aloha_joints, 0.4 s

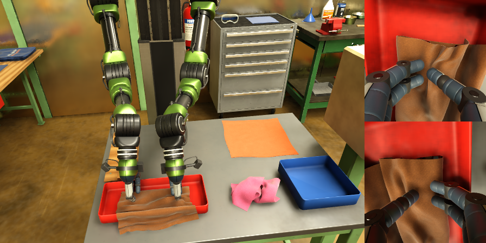R joints -17 40 52 -12 -54 -161, 739 -41 886, -1 0 -100, -100 -3 1, 16, tips 0 -17 146, 12 15 147, -12 15 147. L joints -12 37 56 -16 -57 -154, 737 102 882, -1 0 -100, 99 15 -1, 3, tips 0 11 145, 12 -10 147, -12 -9 146. Torso joints 658. Base. Camera 1353 162 1560, -84 -4 -54, -3 100 -4
[-0.218, 0.650, 0.982, -0.281, -0.996, -2.695, 0.02, 0.000, 0.011, 0.145, 0.012, -0.010, 0.147, -0.012, -0.009, 0.146, -0.295, 0.700, 0.905, -0.213, -0.942, -2.807, 0.12, 0.000, -0.017, 0.146, 0.012, 0.015, 0.147, -0.012, 0.015, 0.147, 0.658, 0.000, 0.000, 0.000]

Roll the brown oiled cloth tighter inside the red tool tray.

[-0.219, 0.646, 1.029, -0.275, -1.037, -2.708, 0.14, 0.000, 0.017, 0.145, 0.012, -0.017, 0.147, -0.012, -0.016, 0.147, -0.295, 0.693, 0.948, -0.207, -0.985, -2.818, 0.22, 0.000, -0.027, 0.146, 0.012, 0.020, 0.147, -0.012, 0.020, 0.147, 0.657, 0.000, 0.000, 0.000]
